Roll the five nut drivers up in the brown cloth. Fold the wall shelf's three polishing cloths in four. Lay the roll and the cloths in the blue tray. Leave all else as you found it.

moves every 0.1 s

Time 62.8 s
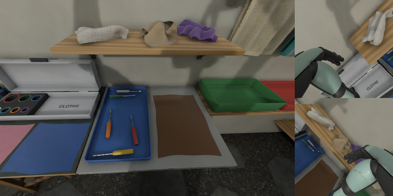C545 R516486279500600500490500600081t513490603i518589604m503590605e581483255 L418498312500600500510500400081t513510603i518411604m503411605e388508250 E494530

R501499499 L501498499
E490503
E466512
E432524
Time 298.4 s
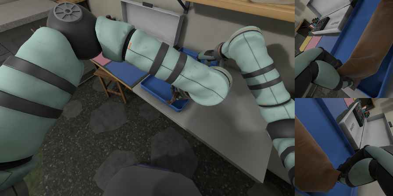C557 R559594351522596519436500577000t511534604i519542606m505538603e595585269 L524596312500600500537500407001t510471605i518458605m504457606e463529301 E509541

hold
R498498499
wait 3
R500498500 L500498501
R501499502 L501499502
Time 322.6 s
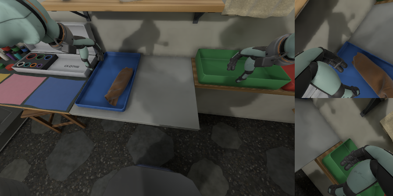C557 R569571317501600500500500600044t513511605i517568605m504567605e618566254 L445567332500600500465500406044t513489605i517432605m504433605e375530268 E509541

R497490498 L485493496
R499494499 L492495498
R500497499
hold
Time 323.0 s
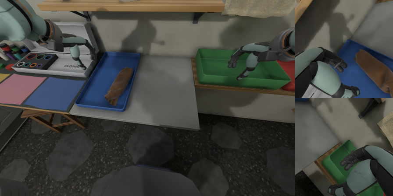C557 R568568317500600500501500600044t513511605i517568605m504567605e618563255 L441566331500600500465500406044t513489605i517432605m504433605e373529264 E509541

hold
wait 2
R500499499
R501499499
hold
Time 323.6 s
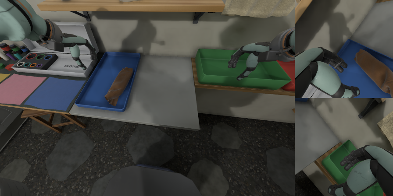C557 R568568317500600500501500600044t513511605i517568605m504567605e618563255 L441566331500600500466500406044t513489605i517432605m504433605e373529264 E509541

hold
hold
R500497499 L500497498
R500493498e502489497 L500493498501500500500e501497501
R500488498e505476491 L500488498e501493501
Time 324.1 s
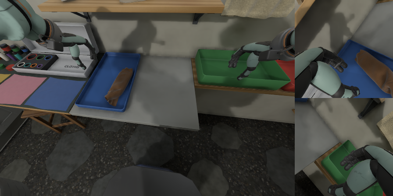C556 R568568317500600500501500600044t513511605i517568605m504567605e619562254 L441565331500600500466500406044t513489605i517432605m504433605e373529264 E509541

R500483497e503470489 L500483497e501488501
R500479497e501469489 L500480497e502484501
R500476498501500500500e500467490 L500477498e502481501
R499474499e499466492 L500474499e502481501
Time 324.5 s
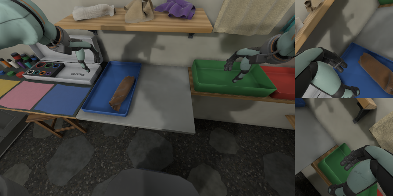C553 R569570323501600501501499600044t513511605i517568605m504567605e621558256 L442567338500600501465501406044t513489605i517432605m504433605e375533271 E509541

R500473499e498467493 L500473500501500500500e503482501
R501475499e498471494 L500475500e503481501
R500479499e497476495 L500479499e502482500
R500479499e497477495 L501479498e503482501
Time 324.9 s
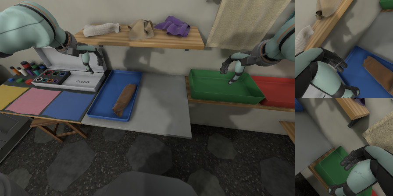C550 R570571329500600501501499600044t513511605i517568605m504567605e621556259 L443568344500600501465501406044t513489605i517432605m504433605e376536276 E509541

R500478499e497475495 L500478499e503481500
R500478499e497476496 L500478499e503482501
R500479499e497478496 L500479499e503482501
R500478499e497476496 L500477499e503481501
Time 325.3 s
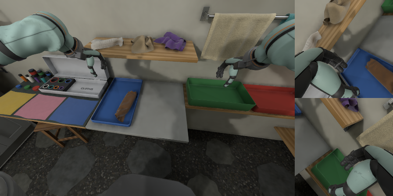C548 R571573335500600501501499600044t513511605i517568605m504567605e621556263 L444570350500600501465501406044t513489605i517432605m504433605e378539282 E509541

R500477500e497475497 L500477499e503480500
R500480499e497479497 L500481499e503482501
R500479499e497478497 L500479499e503482501
R500477499e497476497 L500477500500500500500e503480501
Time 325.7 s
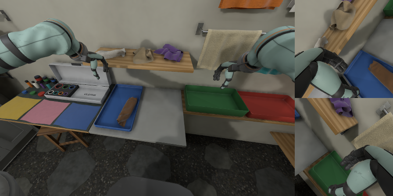C546 R572574340500600501501499600044t513511605i517568605m504567605e621556266 L445572355500600501465501406044t513489605i517432605m504433605e379541286 E509541

R500478499e497476497 L500478499e503480501
R500478499e497476498 L500477499e503480500
R500479499e497478498 L500479499e503482501
R500480499e497478498 L500480499e503482501
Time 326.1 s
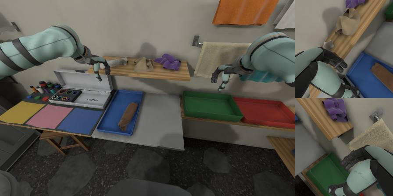C544 R572576344500600501501499600044t513511605i517568605m504567605e620554268 L445573359500600501465501406044t513489605i517432605m504433605e381541289 E509541

R500478500e497476498 L500478500e503480501
R500477500e497476499 L500477499e503480501
R500478499e498476499 L500477499500500500500e503480501
R500482498499500500500e499480499 L500482499e502483501
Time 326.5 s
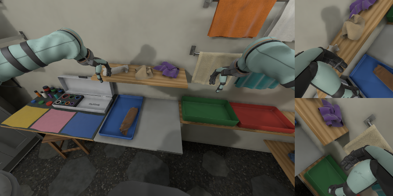C543 R573577347500600501501499600044t513511605i517568605m504567605e620554270 L446574362500600501465501406044t513489605i517432605m504433605e382543292 E509541

R501483499e498481499 L501484499e502485502
R501483500e499480498 L500483499e502483501
R500487499e500483498 L500487499e501486501
R500492498e501489498 L500492499499500500500e502494503
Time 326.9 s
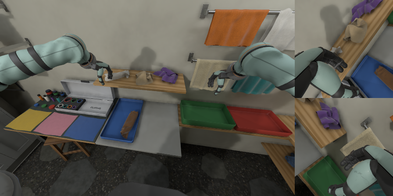C542 R573579349500600500501500600044t513511605i517568605m504567605e620554271 L446577364500600501465501406044t513489605i517432605m504433605e382545294 E509541

Re501494499 Le502499503
hold
R500497500
hold
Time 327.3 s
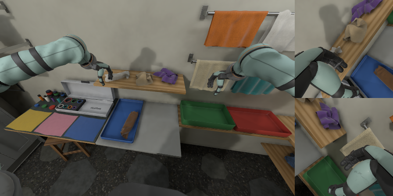C542 R573580350500600500501500600044t513511605i517568605m504567605e620554271 L446578365500600500465500406044t513489605i517432605m504433605e383545294 E509541

hold
hold
E500491
E500479
E500474
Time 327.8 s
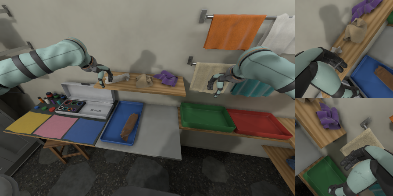C540 R573581349500600500501500600044t513511605i517568605m504567605e620554271 L446578364500600500465500406044t513489605i517432605m504433605e383546294 E509539

hold
hold
hold
hold
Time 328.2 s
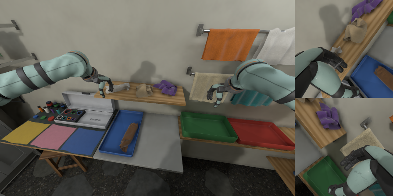C536 R573582349500600500501500600044t513511605i517568605m504567605e620555270 L446579364500600500465500406044t513489605i517432605m504433605e383547294 E509536

hold
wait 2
R499497499 L495497501501501500500
R498496500500499501500 L489496504501502500500
R496494501 L482495508500503500500
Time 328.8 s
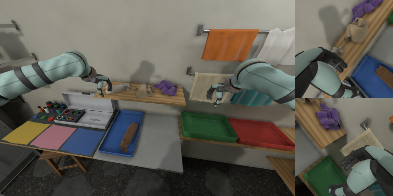C536 R573581349500600500501500600044t513511605i517568605m504567605e620555271 L444579365500600500464500407044t513489605i517432605m504433605e382547293 E509536

R495492502500498500500 L477494511500503500500
R494492503 L473494512500503500500
R494491503501498500500 L470493513500504500500
R494491503501498500500 L470492514500504500500
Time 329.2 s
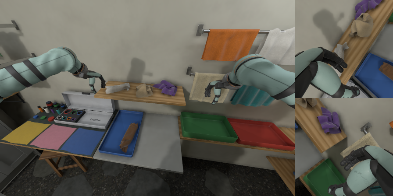C536 R571579351500600500498500600044t513511605i517568605m504567605e618554273 L434577370500600500459500409044t513489605i517432605m504433605e380548291 E509536

R495491503500498500500 L470493514501504501500
R495491504500497500500 L470493514501504501500
R494491503 L471493514500504500500
R495492503500498500500 L473493513500504500500
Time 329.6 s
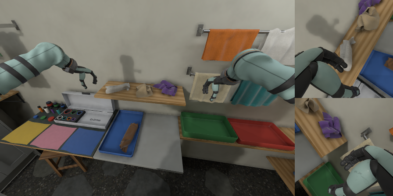C536 R568575353500600500495500600044t513511605i517568605m504567605e616553276 L419574378501600500453500412044t513489605i517432605m504433605e381549292 E509536

R496492502 L476493511501503501500
R497493501500499501500 L482495508501502501500
R498495500 L488496505
R500497499501499500500 L494496502500501501500
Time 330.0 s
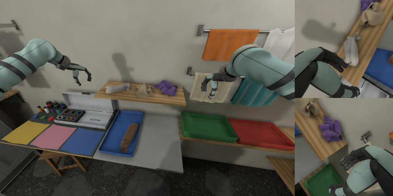C536 R566573354499600500493500600044t513511605i517568605m504567605e615552277 L410573382500600500449500414044t513489605i517432605m504433605e383550294 E509536

R501498499
hold
hold
hold
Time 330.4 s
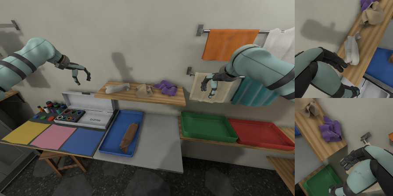C536 R566573355500600500492500600044t513511605i517568605m504567605e615552277 L409573383499600500449500414044t513489605i517432605m504433605e384550295 E509536

hold
hold
L502498498
hold
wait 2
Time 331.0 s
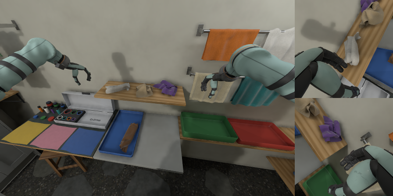C536 R566573355500600500492500600044t513511605i517568605m504567605e615552277 L410573383499600500449500414044t513489605i517432605m504433605e383550295 E509536

B504500500
B515500500
B529500500
B539500500
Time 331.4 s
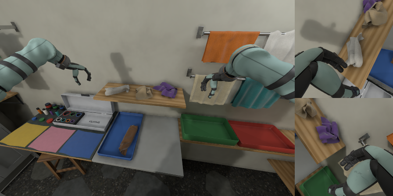C536 R566572356500600501492499600044t513511605i517568605m504567605e615553280 L410572384500600501449501414044t513489605i517432605m504433605e384550297 E509536

B544500499
B542500499
B533500500
B518500500
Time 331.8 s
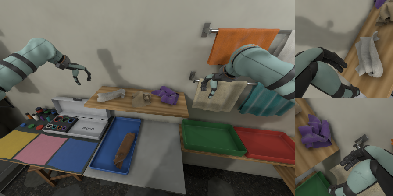C537 R566574353499600499492501600044t513511605i517568605m504567605e614552271 L410574381499600499449499414044t513489605i517432605m504433605e383549289 E509536

hold
hold
R499495490
hold
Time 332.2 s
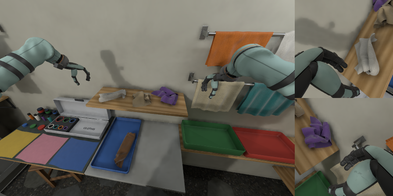C536 R566572354500600501492499600044t513511605i517568605m504567605e616552279 L409571382500600501449501414044t513489605i517432605m504433605e383549296 E509536

hold
hold
L501500504500500500500
hold
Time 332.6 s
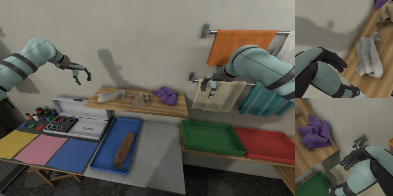C537 R566574354499600500492500600044t513511605i517568605m504567605e614552276 L410573383500600500449499414044t513489605i517432605m504433605e384550293 E509536

hold
hold
L507498499501502500500t500498500i500502500m500501500
L515501505501505501500t500494499i500504500m500503499
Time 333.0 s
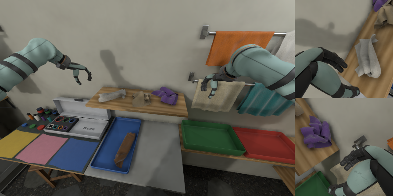C536 R566572355500600501492499600044t513511605i517568605m504567605e615552278 L411572383500600501448501415044t513489605i517432605m504433605e384550296 E509536

L522502508501508502500t500498500i500501500m500501500
L527501507502510502500t500501500
R501499499 L530502505503511503500
L532504504503513503500
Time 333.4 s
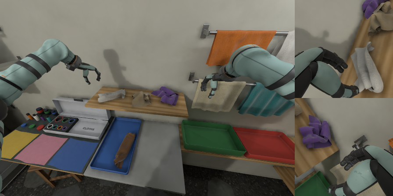C537 R566573355500600500492500600044t513511605i517568605m504567605e614552277 L423574386496600504434501425041t513487605i517434605m504434605e388551300 E509536

L531505504503513502500
L530507505504513502500
L528509505504513503500
L527511505503513503500
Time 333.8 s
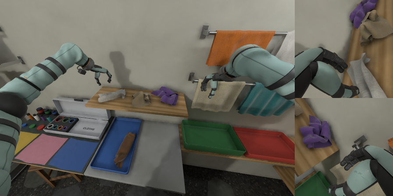C536 R566573355500600500492500600044t513511605i517568605m504567605e614552278 L436579390493599511420501440041t513488605i517433605m504434605e395555306 E509536

L526511505503514503500
L524511505503513502500
L522513504504512502500
L520515502504512502500
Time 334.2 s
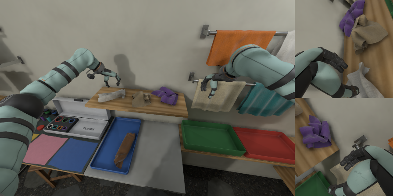C536 R566573355500600500492500600044t513511605i517568605m504567605e614552277 L446585392492598517410500457041t513488605i517433605m504434605e402559311 E509536

L519518502504512502500
L518521503504511501500
L515523502503509501500
L513522502503508501500
